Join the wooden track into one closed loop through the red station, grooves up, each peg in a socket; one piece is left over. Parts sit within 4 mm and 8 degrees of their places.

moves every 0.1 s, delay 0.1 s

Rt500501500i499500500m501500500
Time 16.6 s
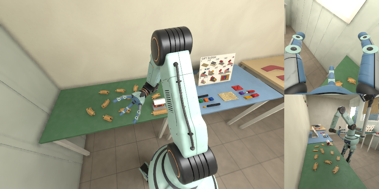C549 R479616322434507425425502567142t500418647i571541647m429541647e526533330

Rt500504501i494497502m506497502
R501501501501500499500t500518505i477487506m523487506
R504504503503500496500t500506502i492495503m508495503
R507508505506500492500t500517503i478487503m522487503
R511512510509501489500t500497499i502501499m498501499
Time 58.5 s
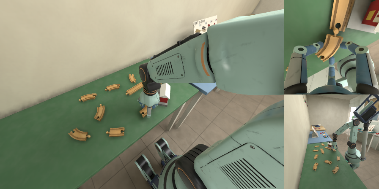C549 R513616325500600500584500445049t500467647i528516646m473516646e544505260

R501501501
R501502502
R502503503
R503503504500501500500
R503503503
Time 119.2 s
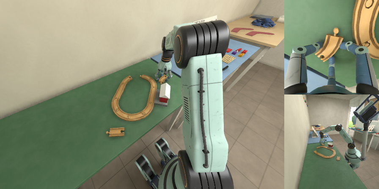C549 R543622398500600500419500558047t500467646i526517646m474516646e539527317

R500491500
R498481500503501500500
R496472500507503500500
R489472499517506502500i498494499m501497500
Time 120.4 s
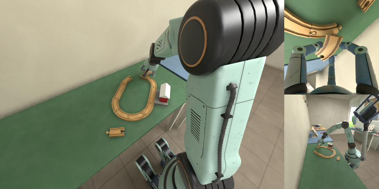C549 R512608405487584553461447575047t500466647i526516646m474515647e532515296

R458509511471516503500
R465515510468515497500
R473518508469512494500
R484514505478508495500
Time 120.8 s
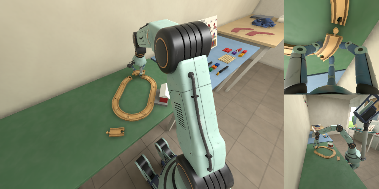C549 R497614408497599513480487597047t500466647i526516646m474515647e524533319

R493509503486504496500
R498504500
R499502500498500500500
hold
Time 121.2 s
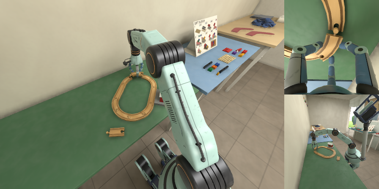C549 R495616408500600500484500599047t500466647i526516646m474515647e522542326

hold
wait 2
R500500500500500501500
R499501500500499503500
R499501501499499504500
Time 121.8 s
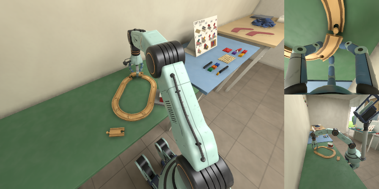C549 R494616409499600500483500599047t500466647i526516646m474515647e522541326

R498501500498498506500
R498502500498498506500
R499501500499499505500
R499502500499499504500
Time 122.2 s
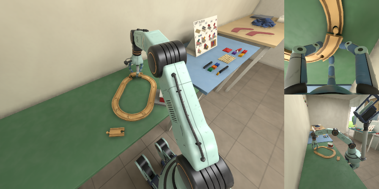C549 R493617409491600498481500598047t500466647i526516646m474515647e524542327

R500503500
R500505500
R500505500
R500505500
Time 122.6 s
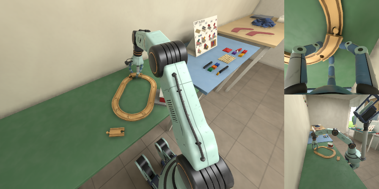C549 R493618409488599497480501598047t500466647i526516646m474515647e524542328

R500504500
R500503500
hold
R501501501500500499500
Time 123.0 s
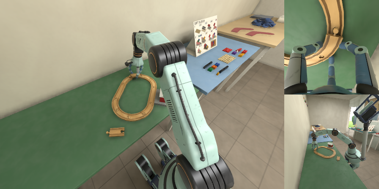C549 R493620409488599497480501598047t500466647i526516646m474515647e524542328

R500501501501500497500
R499502500502500496500
R499502499502500495500
R499502499501500495500
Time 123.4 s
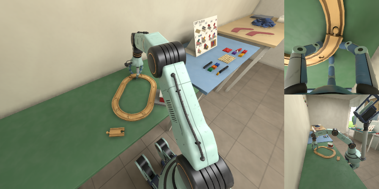C549 R493621409493600499480500598047t500466647i526516646m474515647e523542327

R498502500501500495500
R499502500501500496500
R499502499501500497500
R499502499501500498500
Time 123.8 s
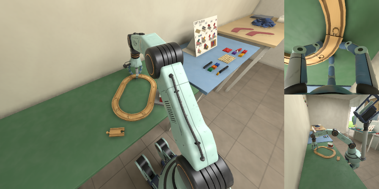C549 R493622409499600500480500598047t500466647i526516646m474515647e521543327

hold
hold
R500500500t500505498i498496499m500498499
Rt500502500i499499500m500499500
R500499500t500499500i501501500m499501500
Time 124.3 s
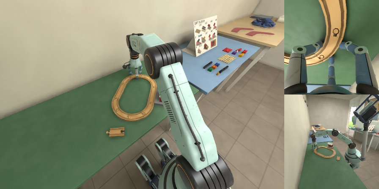C549 R493622408501600501480499598047t500465647i526516646m474515646e521543327

R500498500t500497500i503502500m497502500
R500494500t500495500i505502500m495502500
R500486500t500492500i509504500m491505500
R501468500502500501500t500496500i507503500
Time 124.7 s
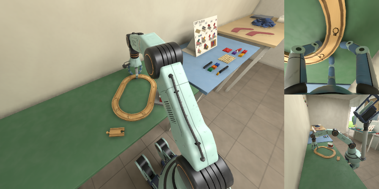C549 R493619408501600501480499598058t500460647i531518646m469518647e521542327

R501451499505500502500t500498500i506503500m494504500
R502446495511500504500t500490500i511506500m488507500
R502451493518500507500m490506500
R503467491521500509500
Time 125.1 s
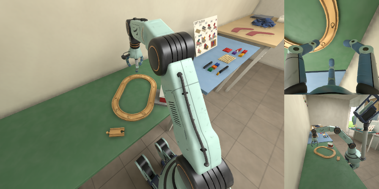C549 R493597408494598518481482596081t500451647i542524647m458524647e525528314

R504484489522500509500
R504495489523500509500
R503499489521499509500
R503501491516499507500
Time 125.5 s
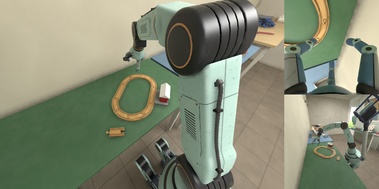C549 R494593404482585549485449584087t500448647i544526646m455526647e531514294

R503501493511500504500
R502500496505501502500
hold
R500501500500500500500
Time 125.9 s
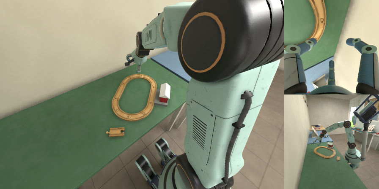C549 R495593402479579557488440579087t500448647i544526646m455526647e532512288

R500501500
hold
hold
hold
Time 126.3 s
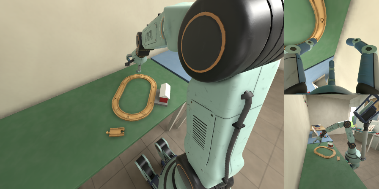C549 R495593402479579557488440579087t500448647i544526646m455526647e532512288

hold
hold
hold
hold
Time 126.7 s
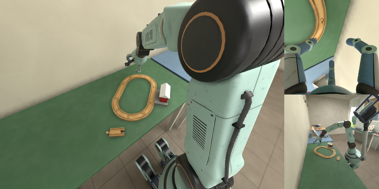C549 R495593402479579557488440579087t500448647i544526646m455526647e532512288

hold
hold
hold
hold
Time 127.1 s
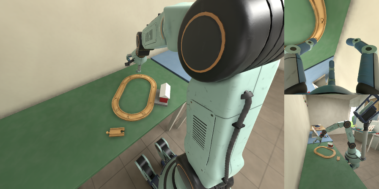C549 R495593402479579557488440579087t500448647i544526646m455526647e532512288

done
